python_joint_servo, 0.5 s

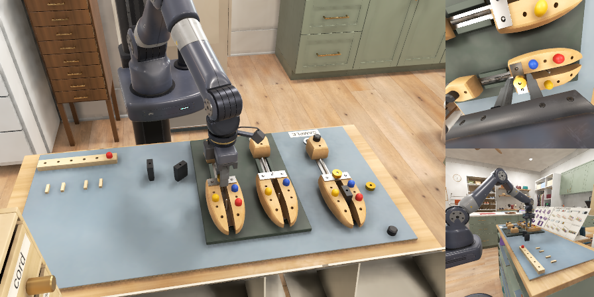R joints -8 52 62 0 66 -77, 618 79 79, 0 0 -100, 100 -10 0, 31. Torso joints 541. Base. Camera 1285 -153 766, -72 25 -64, 32 95 1
arm.servo_j([-0.140, 0.902, 1.080, 0.001, 1.160, -1.336])
arm.gripper.move(0.031)
torso.move(0.541)
base.move(0.000, 0.000, 0.000)

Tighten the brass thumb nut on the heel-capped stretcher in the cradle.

arm.servo_j([-0.138, 0.898, 1.086, 0.003, 1.156, -2.447])
